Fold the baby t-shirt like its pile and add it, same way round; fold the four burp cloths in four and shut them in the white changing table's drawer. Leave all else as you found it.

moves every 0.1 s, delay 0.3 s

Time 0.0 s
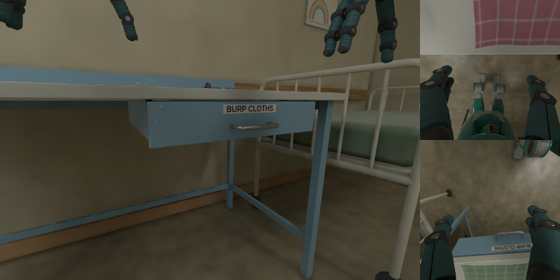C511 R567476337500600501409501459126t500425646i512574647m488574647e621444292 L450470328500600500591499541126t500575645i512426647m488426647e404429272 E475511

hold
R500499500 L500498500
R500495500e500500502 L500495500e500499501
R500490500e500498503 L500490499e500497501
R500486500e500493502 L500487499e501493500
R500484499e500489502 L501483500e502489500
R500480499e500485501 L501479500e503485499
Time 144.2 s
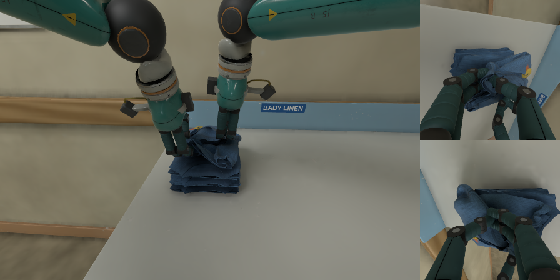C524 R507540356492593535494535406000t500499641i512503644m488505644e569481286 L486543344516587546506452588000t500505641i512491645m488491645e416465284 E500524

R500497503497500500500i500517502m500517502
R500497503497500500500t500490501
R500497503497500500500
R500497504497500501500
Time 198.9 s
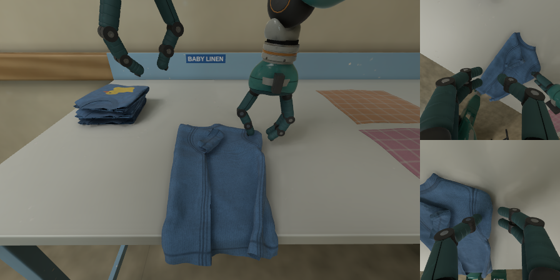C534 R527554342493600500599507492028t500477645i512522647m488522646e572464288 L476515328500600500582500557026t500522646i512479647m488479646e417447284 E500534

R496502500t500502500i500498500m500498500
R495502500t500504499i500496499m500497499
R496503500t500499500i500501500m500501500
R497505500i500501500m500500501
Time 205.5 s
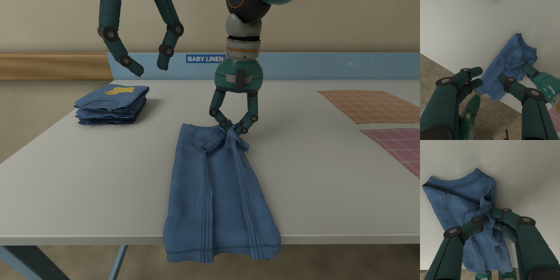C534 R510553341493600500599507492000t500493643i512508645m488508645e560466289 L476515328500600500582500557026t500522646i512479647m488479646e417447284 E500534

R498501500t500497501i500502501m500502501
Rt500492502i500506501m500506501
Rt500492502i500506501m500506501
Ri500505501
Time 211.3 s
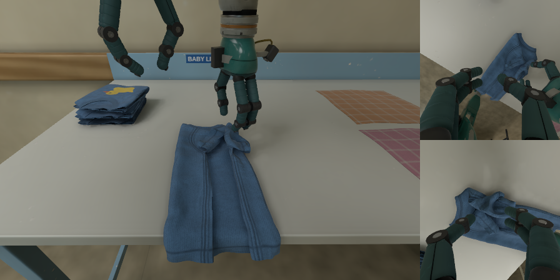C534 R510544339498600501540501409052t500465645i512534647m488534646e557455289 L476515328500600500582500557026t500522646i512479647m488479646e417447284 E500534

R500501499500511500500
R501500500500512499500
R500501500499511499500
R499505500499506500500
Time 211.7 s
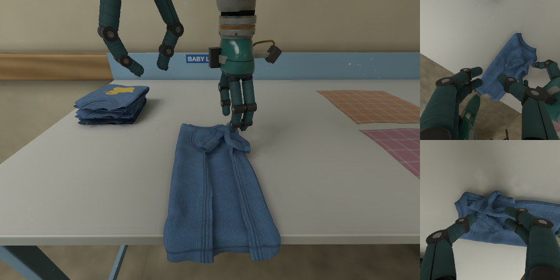C534 R510545339500600501525501403052t500465645i512534647m488534646e556454288 L476515328500600500582500557026t500522646i512479647m488479646e417447284 E500534

R500510500500502500500
R500515500
R499518500
R499520500
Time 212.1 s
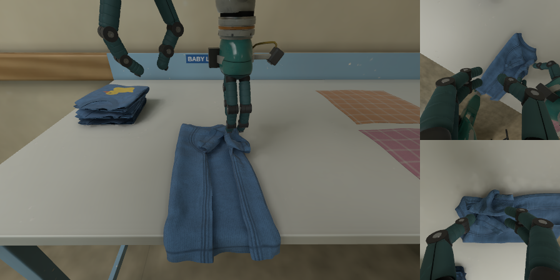C534 R510545339500600500510500401052t500465645i512534647m488534646e555455288 L476515328500600500582500557026t500522646i512479647m488479646e417447284 E500534

R499519500
R500515500
R500510500
R499505500
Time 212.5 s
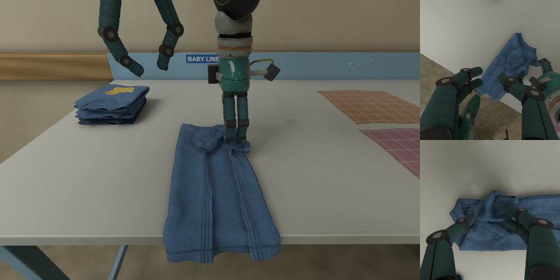C534 R509553339500600500510500400052t500465645i512534647m488534646e553460289 L476515328500600500582500557026t500522646i512479647m488479646e417447284 E500534

hold
R500501500
hold
hold
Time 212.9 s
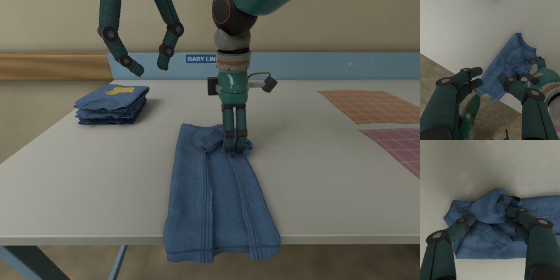C534 R509557339500600500510500400052t500465645i512534647m488534646e552464289 L476515328500600500582500557026t500522646i512479647m488479646e417447284 E500534

R499495500
R499488500
R498483500e500485499
R498482500e499484499
R498483499
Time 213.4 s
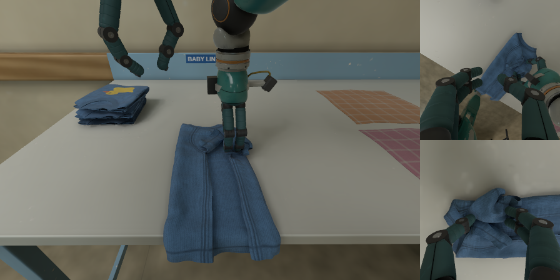C534 R509556339500600500510500400052t500465645i512534647m488534646e552463289 L476515328500600500582500557026t500522646i512479647m488479646e417447284 E500534

R498485499
R498488500
R497492500t500504500i500496500m500496500
R496496499500504500500t500505500i500495500m500495500
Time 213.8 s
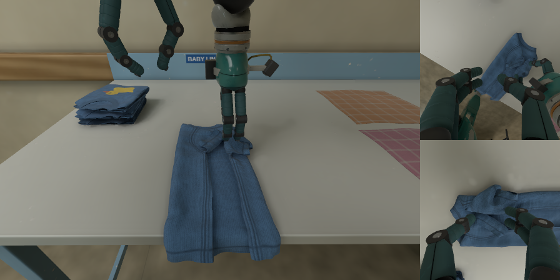C534 R508549339500600500510500400052t500465645i512534647m488534646e553457289 L476515328500600500582500557026t500522646i512479647m488479646e417447284 E500534

R495499499500508500500t500505500i500495500
R495500499500510500500t500502500i500498500m500499500
R495500500500510500500t500506499i500495499m500495499
R495500500500510500500t500502500i500498500m500498500
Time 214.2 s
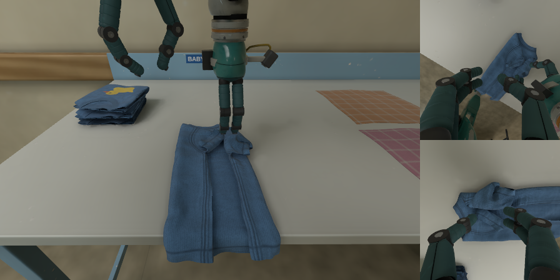C534 R507546338500600500506500400045t500469645i512530647m488531646e552455288 L476515328500600500582500557026t500522646i512479647m488479646e417447284 E500534

R495501499500510500500t500506499i500495499m500495500
R494500499501510500500t500498500i500501500m500500501
R494500499501510500500
R495500499500509500500m500502500
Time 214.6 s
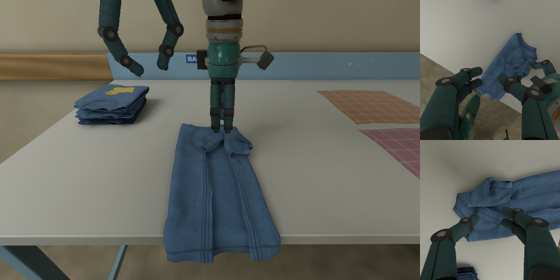C534 R505546338500600500491500400037t500473645i512527646m488527646e550455288 L476515328500600500582500557026t500522646i512479647m488479646e417447284 E500534

R496501499500509500500
R497501500500510500500
R497501500500509500500
R498504499500506500500
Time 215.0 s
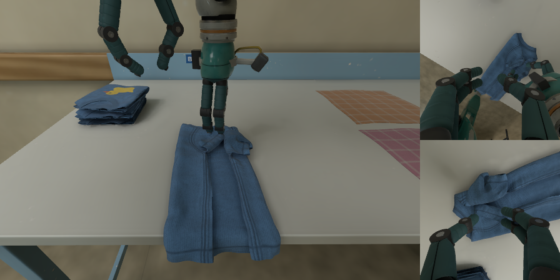C534 R502546338500600500476500403039t500471645i512527646m488528647e548455288 L476515328500600500582500557026t500522646i512479647m488479646e417447284 E500534

R500508499
R501513500
R500517501
R500518501
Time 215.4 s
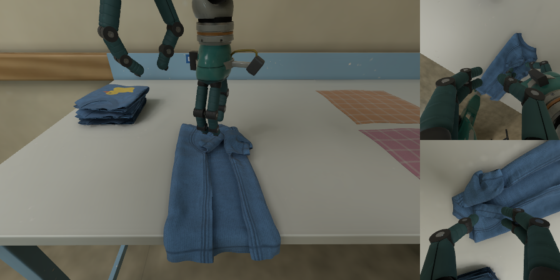C534 R501547337500600500465500406040t500471645i512528646m488528646e546455288 L476515328500600500582500557026t500522646i512479647m488479646e417447284 E500534

R500517500
R500513500
R500510499
hold
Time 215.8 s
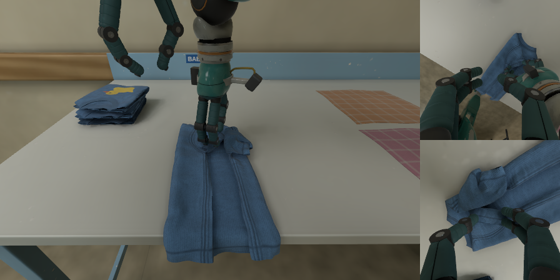C534 R501554338500600500465500406040t500471645i512528646m488528646e545461288 L476515328500600500582500557026t500522646i512479647m488479646e417447284 E500534

hold
hold
R500494501
R501488501
